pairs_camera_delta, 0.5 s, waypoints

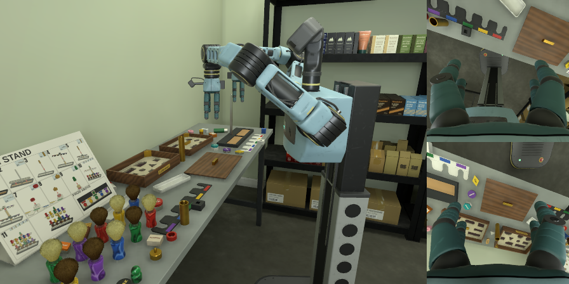R 123 -223 1398, 1 95 30, -5 30 -95, 112, tips 19 -66 131, 19 66 131, -19 66 131, -19 -66 131. L -4 -117 1103, 1 95 30, 5 -30 95, 112, tips 19 66 131, 19 -66 131, -19 -66 131, -19 66 131. Base. Camera 553, -1 -95 -30

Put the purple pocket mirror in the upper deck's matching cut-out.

R: position x=-19 y=+39 z=+55 rotation rx=-11.5 ry=+4.4 rz=+6.7 | L: position x=+0 y=+0 z=+0 rotation rx=+0.0 ry=+0.0 rz=+0.1
